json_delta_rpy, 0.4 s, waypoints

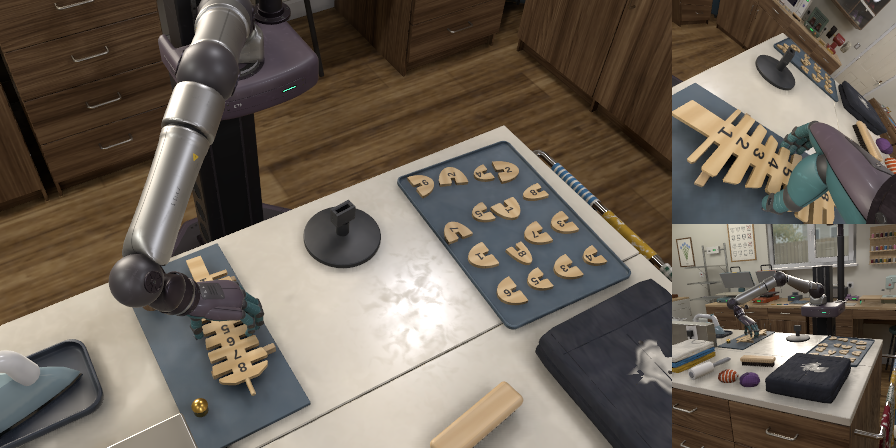R 586 -259 910, 0 2 -100, 8 100 2, 69, tips 15 -1 125, 21 83 126, 4 82 125, -12 91 122, -28 75 109. Base. Camera 1264 -445 1950, -57 33 -75, 49 87 1

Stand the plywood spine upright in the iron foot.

{"arm": {"position": {"x": 0.0, "y": 0.0, "z": -0.1}, "grip": 0.64, "thumb": {"thumb_x": 0.0, "thumb_y": 6.7, "thumb_z": 1.0}, "index": {"index_x": 0.0, "index_y": -4.0, "index_z": 0.0}, "middle": {"middle_x": 0.0, "middle_y": -1.9, "middle_z": 0.0}, "ring": {"ring_x": 0.0, "ring_y": -1.0, "ring_z": 0.0}, "little": {"little_x": -0.1, "little_y": 4.5, "little_z": 0.0}}}
